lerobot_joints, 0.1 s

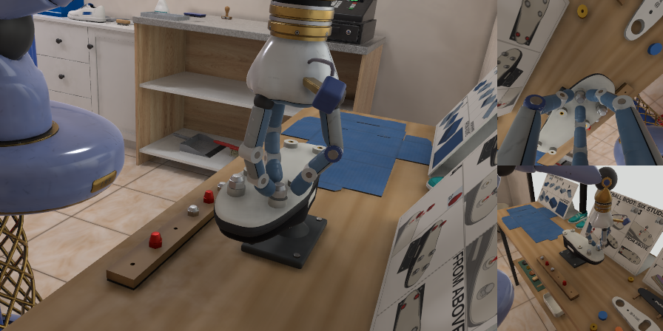R joints -27 48 -62 83 42 75 135, 571 -87 159, -1 0 -100, -99 -12 1, 22, tips 0 -19 146, 16 10 147, -16 10 146. Torso joints 493. Base. Camera 703 -518 356, -34 86 -38, 91 40 8
{"j1.pos": -27.1, "j2.pos": 47.5, "j3.pos": -62.0, "j4.pos": 82.9, "j5.pos": 42.2, "j6.pos": 75.3, "j7.pos": 135.2, "grip.pos": 16, "thumb_x.pos": 0.0, "thumb_y.pos": -19.2, "thumb_z.pos": 146.4, "index_x.pos": 16.3, "index_y.pos": 9.5, "index_z.pos": 146.5, "middle_x.pos": -16.4, "middle_y.pos": 9.7, "middle_z.pos": 146.4, "t1.pos": 493.5, "forward.pos": 0.0, "left.pos": 0.0, "turn_left.pos": 0.0}

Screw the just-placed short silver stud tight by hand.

{"j1.pos": -24.6, "j2.pos": 44.7, "j3.pos": -56.3, "j4.pos": 83.0, "j5.pos": 37.7, "j6.pos": 72.9, "j7.pos": 109.9, "grip.pos": 16, "thumb_x.pos": 0.0, "thumb_y.pos": -19.0, "thumb_z.pos": 146.5, "index_x.pos": 16.8, "index_y.pos": 10.1, "index_z.pos": 146.5, "middle_x.pos": -16.5, "middle_y.pos": 9.8, "middle_z.pos": 146.3, "t1.pos": 493.5, "forward.pos": 0.2, "left.pos": -0.2, "turn_left.pos": 0.0}
